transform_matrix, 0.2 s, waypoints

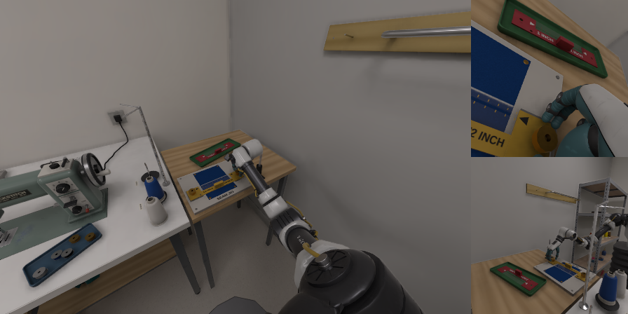R 558 -458 26, 0 1 -100, 97 -26 0, 40, tips 15 19 124, 24 74 125, 6 74 125, -10 40 66, -21 39 59. Base. Head -38 35. Camera 62 -60 566, 65 -50 -58, -61 -79 0
matrix: 0.257 0.966 0.003 0.558 0.966 -0.257 0.005 -0.458 0.006 0.002 -1.000 0.026; gripper: 0.040; thumb: 0.015 0.019 0.124; index: 0.024 0.074 0.125; middle: 0.006 0.074 0.125; ring: -0.010 0.040 0.066; little: -0.021 0.039 0.059
base: 0.000 0.000 0.000
head: -0.657 0.609

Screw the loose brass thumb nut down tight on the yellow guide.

matrix: 0.257 0.966 -0.003 0.557 0.966 -0.257 -0.001 -0.458 -0.001 -0.003 -1.000 0.026; gripper: 0.032; thumb: 0.015 0.024 0.124; index: 0.024 0.070 0.125; middle: 0.006 0.070 0.125; ring: -0.010 0.041 0.066
